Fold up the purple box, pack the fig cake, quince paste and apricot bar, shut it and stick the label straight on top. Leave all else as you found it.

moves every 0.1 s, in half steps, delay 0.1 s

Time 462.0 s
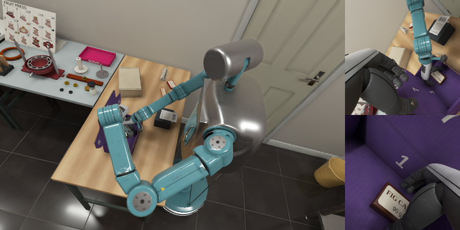C551 R470766420500600500401500517088t515495624i521598626m504597625e549709465 L470680374475597507473500404035t515478624i522428625m504428625e504665293

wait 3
R500498500
R500486500
R500470500
R500444500
R502422502e486484521
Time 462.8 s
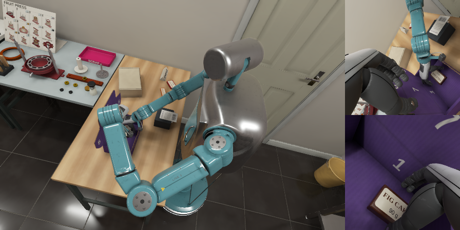C551 R470762420500600500402500517089t515494625i521599626m504599625e549709465 L470680374475597507473500404035t515478624i522428625m504428625e504665293

R509414511500498500500
R524422525500496500500
R543446547500492500500
R564472565500488498500
R574488578500488498500
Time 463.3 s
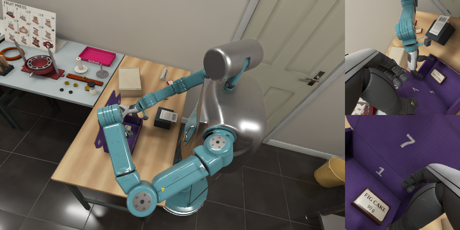C551 R477744427499600500401499513089t515494625i521599626m504599625e550706475 L470680374475597507473500404035t515478624i522428625m504428625e504665293

R576492580500488500500e572478596
R578492583500486500500
R578492581500486498500
R578492581500488498500
R578494583500488500500
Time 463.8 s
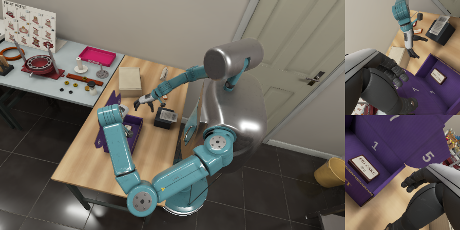C551 R497741448500600500400500501089t515494625i521599626m504599625e569700500 L470680374475597507473500404035t515478624i522428625m504428625e504665293

R578494583500486500500
R578492583500486498500
R576492582500488498500
R576494584500488500500
R567498588500488500500
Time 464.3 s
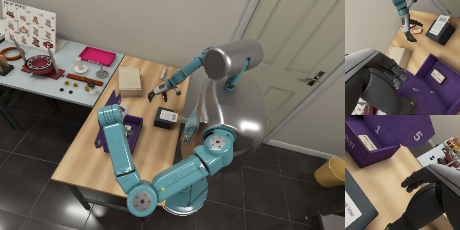C551 R518739470500600500401500489089t515494625i521599626m504599625e591674520 L470680374475597507473500404035t515478624i522428625m504428625e504665293

R557504592500488500500
R542514599500488500500
R533520604500486498500
R529522608500486498500
R529522608500486500500
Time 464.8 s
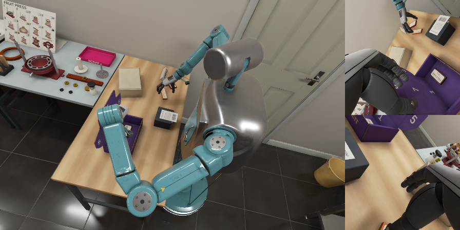C551 R530742495500600500403500477089t515494625i521599626m504599625e596641525 L470680374475597507473500404035t515478624i522428625m504428625e504665293

R529524608500486500500
R527524607500486500500
R527524605500488500500
R527524603500488500500
R527526603502488500500
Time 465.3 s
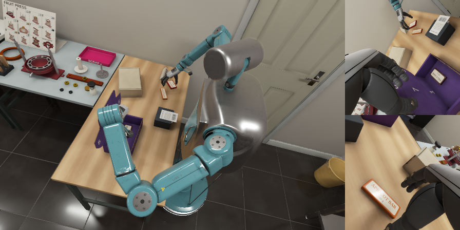C551 R538748524500600499406500466089t515494625i521599626m504599625e599641524 L470680374475597507473500404035t515478624i522428625m504428625e504665293

R524528599502488500500
R518536576500490500500
R513546552
R507544527502498498500
R501534508
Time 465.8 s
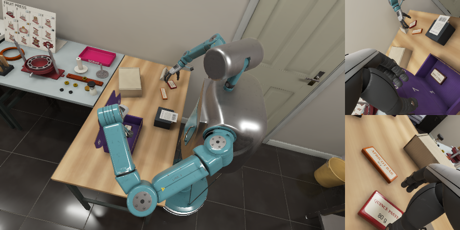C551 R543757544500600499409499458089t515494625i521599626m504599625e596655524 L470680374475597507473500404035t515478624i522428625m504428625e504665293

R500518500
hold
R500500500500500500500
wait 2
R500506498500502500500t500505500i500495500m500495500
R502514496t500510500i500490500m500489500
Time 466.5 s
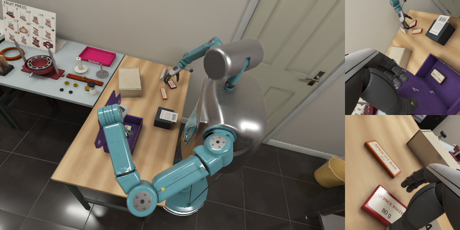C551 R543760544500600500410500457089t515494625i521599626m504599625e595660524 L470680374475597507473500404035t515478624i522428625m504428625e504665293

R503524494500502500500t500511500i500489500m500488500
R502530496500502500500t500510500i500490500m500488500
R500528496500502500500t500510500i500489500m500488500
R500518500t500510500i500489500m500490500
R500510500t500509500i500496500m500495500
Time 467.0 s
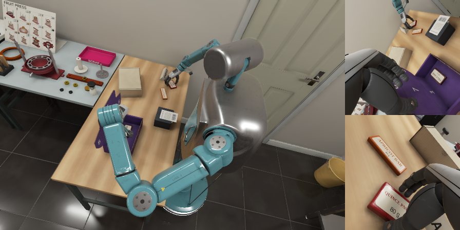C551 R543766543500600500409500459059t515509625i521583626m504582626e595664523 L470680374475597507473500404035t515478624i522428625m504428625e504665293

Rt500498500m500499500
Rt500503499i500497499m500498499
Rt500507499i500494499m500496499
Ri500493499
Rt500508500m500496500
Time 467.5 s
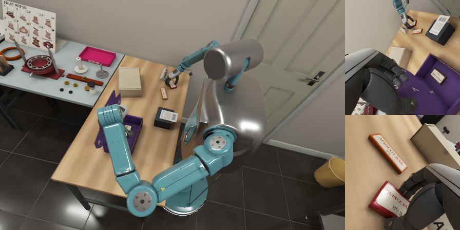C551 R543767543500600500409500459047t515513624i521575625m504576625e594665522 L470680374475597507473500404035t515478624i522428625m504428625e504665293

Rt500508500i500495500m500496500
Ri500496500
Rt500508499i500496500m500496500
Rt500506499
Rt500505500
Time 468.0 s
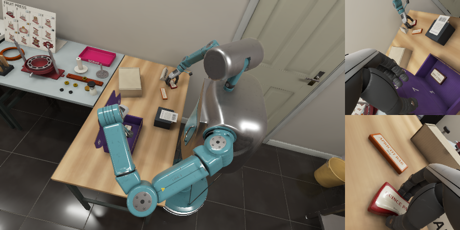C551 R543767543501600500409501459038t515518624i521571625m504571625e594665522 L470680374475597507473500404035t515478624i522428625m504428625e504665293

Rt500503500m500498500
Rt500502500
R500498500
R500490500
R500472498t500501500i500499500
R499448494
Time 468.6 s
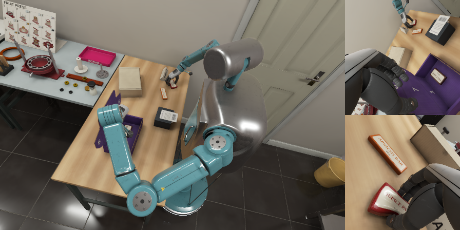C551 R543766543500600500409500459036t515518624i521570625m504570625e594664523 L470680374475597507473500404035t515478624i522428625m504428625e504665293

R495436475500504500500
R487440450500506500500
R482454424500508500500
R478466407500510500500
R475472397498510500500
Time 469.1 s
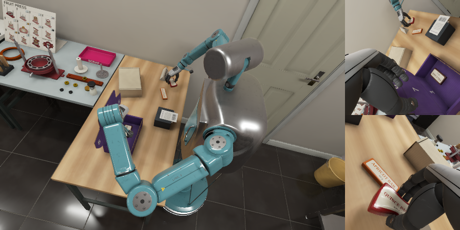C551 R540752531500600501407501464037t515518625i521570625m504570625e598647524 L470680374475597507473500404035t515478624i522428625m504428625e504665293

R473474395498510502500
R473476395500510502500
R475476395500510500500
R475474395498512500500
R475474397498512500500
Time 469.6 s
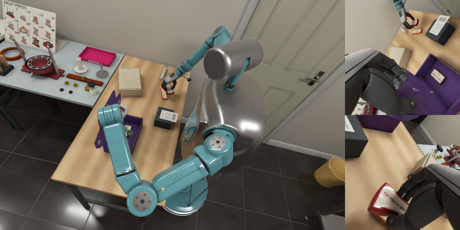C551 R533746503500600501404500473037t515518625i521570625m504570625e599642524 L470680374475597507473500404035t515478624i522428625m504428625e504665293

R473474397498510500500
R475476397500510500500
R473478397500510500500
R466480400500512500500
R456484407500512500500
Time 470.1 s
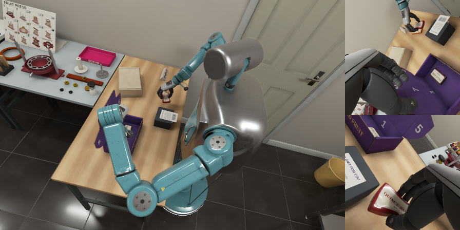C551 R526739476500600500401500483037t515518625i521570625m504570625e596652524 L470680374475597507473500404035t515478624i522428625m504428625e504665293

R443492412500510500500
R433498414500510500500
R428500416500512500500
R428500418500512500500
R428500418500510502500e411582424
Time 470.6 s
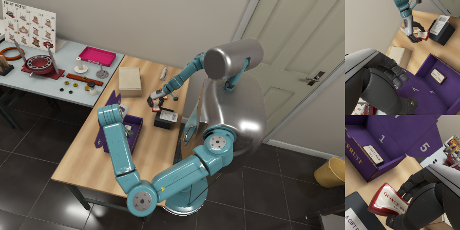C551 R510738453500600500400500494037t515518625i521570625m504570625e581683515 L470680374475597507473500404035t515478624i522428625m504428625e504665293

R428500416500510502500e410566418
R428500416500512500500e413554412
R428500416500512500500e417542409
R428500418500510502500
R428500418500510502500
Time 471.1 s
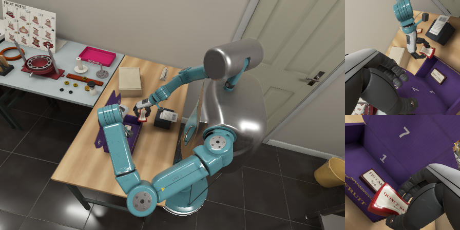C551 R491739431500600500400500504037t515518625i521570625m504570625e558700493 L470680374475597507473500404035t515478624i522428625m504428625e504665293

R428500418500512500500
R430500416500512500500
R432500418500510502500
R441498429500508502500e450484420
R455498449500506502500
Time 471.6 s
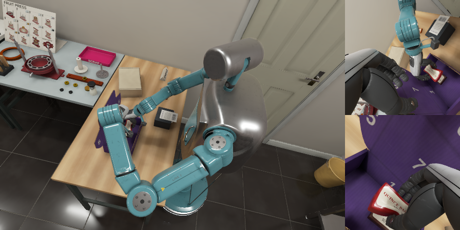C551 R472739410500600500401500514037t515518625i521570625m504570625e540702467 L470680374475597507473500404035t515478624i522428625m504428625e504665293

R473500471500504502500
R489500489
hold
hold
hold
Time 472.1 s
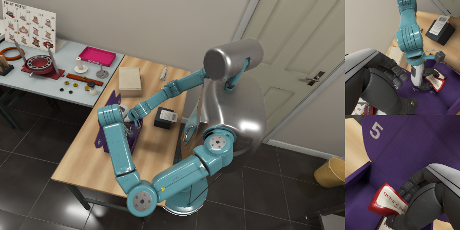C551 R467739404500600500401500517037t515518625i521570625m504570625e535700459 L470680374475597507473500404035t515478624i522428625m504428625e504665293

R500510500
R500524500
R500542500
R500554498500502500500
R499562490
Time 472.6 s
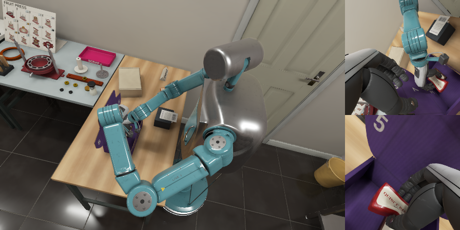C551 R467745404500600500401500517037t515517625i521570625m504570625e537701458 L470680374475597507473500404035t515478624i522428625m504428625e504665293

R496562477
R495558469
R496556465e492494463
R497550474e484486476
R495538485e485486486
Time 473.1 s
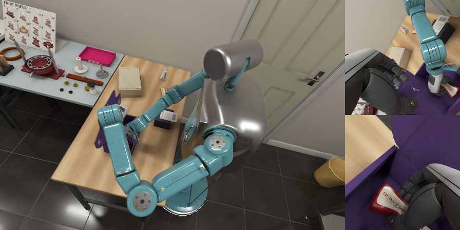C551 R467761398500600500401500517037t515517625i521570625m504570625e538703450 L470680374475597507473500404035t515478624i522428625m504428625e504665293

R498524496e490492495
R500514498e494494499
hold
hold
hold
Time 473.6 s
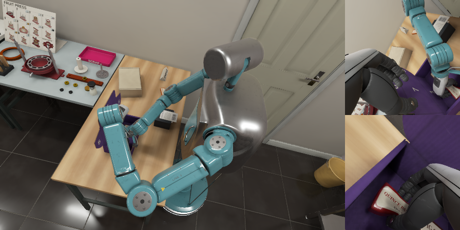C551 R466766397500600500401500517037t515517625i521570625m504570625e535701448 L470680374475597507473500404035t515478624i522428625m504428625e504665293

R500500502t500501500i500501500m500501500
Rt500495500i500508501m500508501
Rt500490500i500516500m500516500
Rt500489500i500516500m500516500
Rt500491499m500511499
Rt500496500
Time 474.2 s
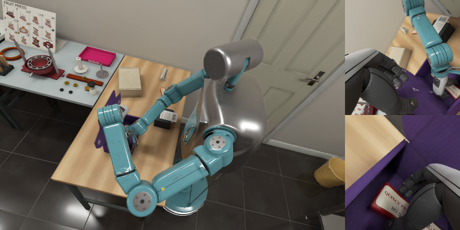C551 R466766397500600500401500517060t515509625i521584626m504584626e535701448 L470680374475597507473500404035t515478624i522428625m504428625e504665293

hold
hold
hold
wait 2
Re494494503
R500492500
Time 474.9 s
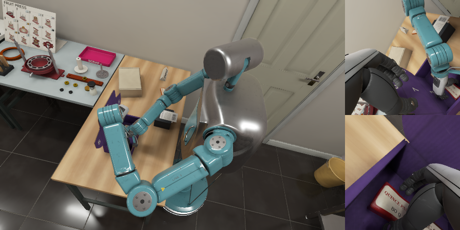C551 R466766397500600500402500517069t515505625i521588626m504589625e535701449 L470680374475597507473500404035t515478624i522428625m504428625e504665293

R500482500e487488511
R500460500e484484516
R500432500e482480522
R503416506e485480533
R510414519500498498500e487480543
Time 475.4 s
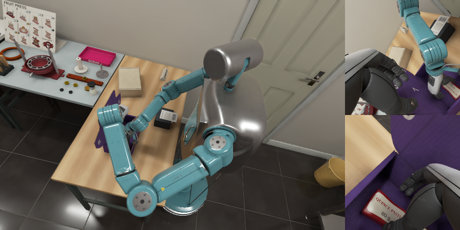C551 R466755397499600500402499517069t515505625i521588626m504589625e532697452 L470680374475597507473500404035t515478624i522428625m504428625e504665293

R522430543500496498500e497486562
R535452568500494500500e517498584
R545470589500492500500e536506598
R548478598500490498500
R550484598500490498500
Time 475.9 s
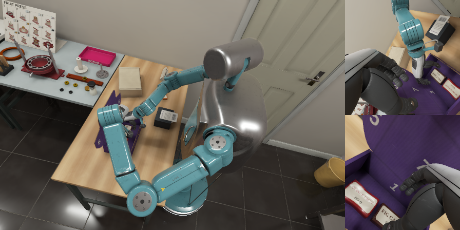C551 R474741413499600500401500512069t515505625i521588626m504589625e534695471 L470680374475597507473500404035t515478624i522428625m504428625e504665293

R550486598500490500500
R552492600500490500500
R550496600500490498500e566468597
R550500600500492498500e571458592
R550500600500492500500
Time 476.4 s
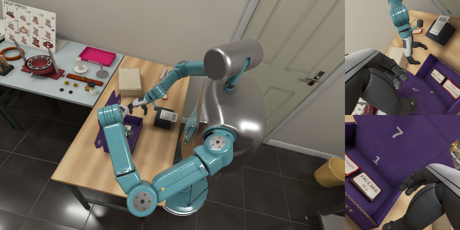C551 R488738439500600500400500503069t515505625i521588626m504589625e550691498 L470680374475597507473500404035t515478624i522428625m504428625e504665293

R552500600500492500500
R552502600500490498500
R550502600500490498500
R550500600500490500500
R552502600500492500500
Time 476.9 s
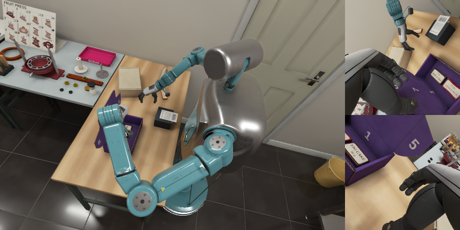C551 R501738465500600500400500494069t515505625i521588626m504589625e573676517 L470680374475597507473500404035t515478624i522428625m504428625e504665293

R552504600500492500500
R550510600500492500500
R548520598500490498500
R546530595500490498500
R546538593500490500500
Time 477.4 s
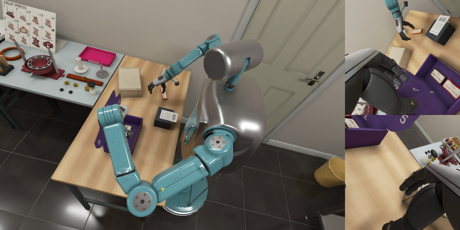C551 R515741491500600500401500486069t515505625i521588626m504589625e592656524 L470680374475597507473500404035t515478624i522428625m504428625e504665293

R542540581500492500500
R532532562500494500500
R523526547500496500500
R522522543500496500500
R518524536500496500500
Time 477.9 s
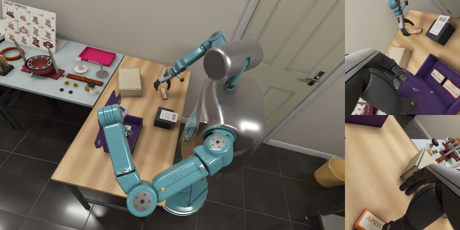C551 R524749509500600500402500480069t515505625i521588626m504589625e597651525 L470680374475597507473500404035t515478624i522428625m504428625e504665293

R513526528
R508528519500498500500
R508528515500496500500
R507528513
R505530509 Le500498500
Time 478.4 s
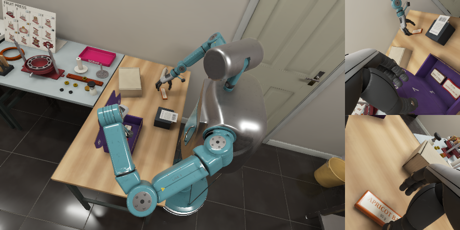C551 R527756515500600501402500478069t515505625i521588626m504589625e596653524 L470680374475597507473500404035t515478624i522428625m504428625e504665293

R502526504
R500512502
hold
hold
hold
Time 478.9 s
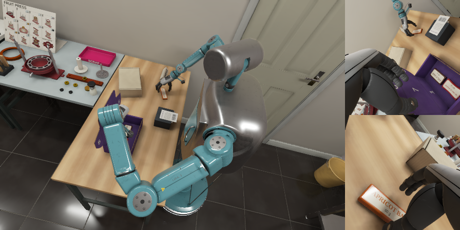C551 R527760515500600500403500477069t515505625i521588626m504589625e595657524 L470680374475597507473500404035t515478624i522428625m504428625e504665293

R502506496t500501500i500499500m500498500
R503512492t500506500i500494500m500493500
R503522490t500511500i500489500m500488500
R503528490t500511500i500489500m500488500
R503526492t500510500i500488500m500488500
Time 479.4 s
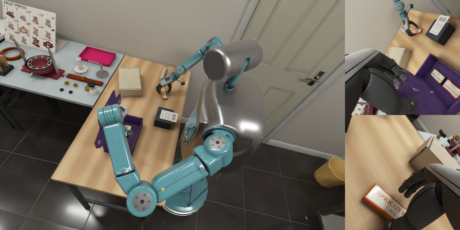C551 R528764514500600500403500477053t515512625i521580626m504580625e595659524 L470680374475597507473500404035t515478624i522428625m504428625e504665293

R502520498t500510500i500487500m500488500
Rt500510500i500494500m500495500
R500504500t500505500i500494500m500498500
Rt501503499i500497499
Rt501506498i500494498m500497499
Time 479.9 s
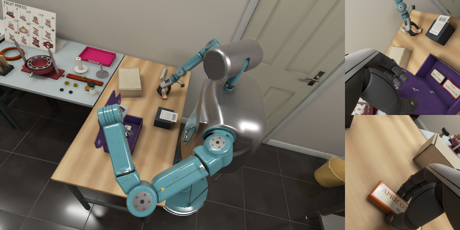C551 R528767513500600500403500477035t515520625i521570626m504570626e594663523 L470680374475597507473500404035t515478624i522428625m504428625e504665293

Rt501507498
Rt501510499i500493499m500496499
Rt501510499
Rt501509499
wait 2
R500492500
R500484500
R498480500
